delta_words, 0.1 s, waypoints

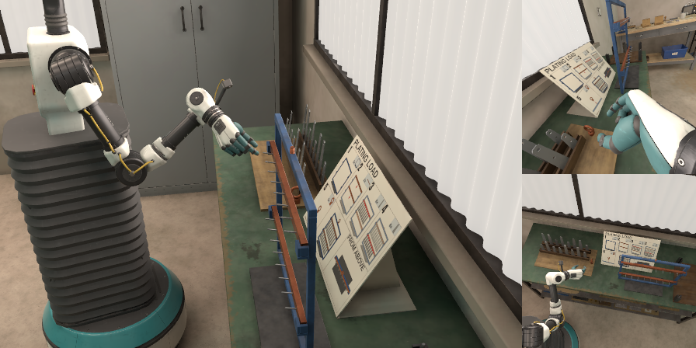R -41 710 1416, 75 66 5, 8 -2 -100, 23, tips 15 20 124, 15 73 125, 6 44 75, -10 40 66, -21 39 60. Base. Camera 1681, -2 49 87, 100 3 0

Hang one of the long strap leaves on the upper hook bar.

R right 25 away 23 tipaway 0 open 1t500499500i500500500m500500500r500500500l500500500 B500500500
